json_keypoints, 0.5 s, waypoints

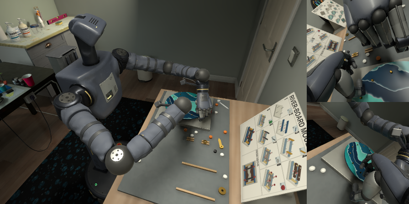R 483 24 102, -7 11 -99, -17 98 12, 28, tips 16 17 107, 16 77 108, 6 44 74, -10 40 66, -21 39 60. L 591 77 68, -3 -6 -100, -35 94 -5, 19, tips 16 -23 106, 17 -71 108, 6 -44 75, -10 -40 66, -22 -39 60. Base. Camera 609 -623 742, -28 72 -64, 95 32 -5
{"right": {"points": [490.9, 11.0, 220.5, 487.0, 0.9, 98.6, 478.8, 48.0, 104.5], "thumb": [16.2, 17.0, 106.7], "index": [16.0, 76.8, 107.8], "middle": [6.1, 43.7, 74.0], "ring": [-10.1, 40.4, 66.1], "little": [-21.0, 39.4, 59.6]}, "left": {"points": [594.5, 84.3, 187.3, 584.5, 95.2, 66.6, 598.1, 58.4, 68.6], "thumb": [16.4, -22.9, 106.0], "index": [16.8, -70.7, 107.9], "middle": [6.2, -43.6, 74.5], "ring": [-9.9, -40.3, 66.4], "little": [-21.7, -39.3, 59.9]}, "base": [0.0, 0.0, 0.000]}

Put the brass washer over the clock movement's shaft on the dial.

{"right": {"points": [462.4, -10.7, 235.4, 456.0, -27.7, 114.4, 462.0, 20.0, 116.9], "thumb": [15.8, 17.3, 106.6], "index": [15.8, 76.7, 107.8], "middle": [6.1, 43.7, 74.1], "ring": [-10.2, 40.4, 65.5], "little": [-20.7, 39.4, 59.6]}, "left": {"points": [654.2, -25.9, 170.3, 638.7, -9.4, 50.9, 645.8, -47.7, 51.0], "thumb": [16.5, -22.8, 106.0], "index": [16.8, -70.7, 107.6], "middle": [6.2, -43.6, 74.8], "ring": [-9.9, -40.3, 66.0], "little": [-21.0, -39.1, 59.2]}, "base": [0.1, 0.0, 0.000]}
